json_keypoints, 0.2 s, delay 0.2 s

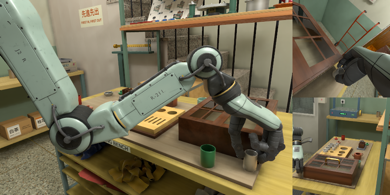R 351 -497 60, 0 0 -100, 27 -96 0, 25, tips 20 33 149, 31 76 151, 8 78 150, -13 48 80. Base. Camera -151 -499 351, 82 49 -29, 50 -87 -5
{"arm": {"points": [351.8, -497.1, 180.0, 345.2, -475.6, 60.0, 357.3, -518.5, 60.0], "thumb": [19.5, 33.1, 149.4], "index": [30.9, 75.9, 150.7], "middle": [8.1, 77.6, 150.3], "ring": [-13.3, 48.4, 79.8]}, "base": [0.0, 0.0, 0.000]}

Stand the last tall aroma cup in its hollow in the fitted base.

{"arm": {"points": [351.8, -497.6, 186.2, 347.5, -484.1, 66.2, 355.1, -511.1, 66.2], "thumb": [20.5, 44.1, 146.3], "index": [29.9, 69.3, 148.7], "middle": [8.1, 73.2, 148.2], "ring": [-13.3, 48.4, 76.2]}}
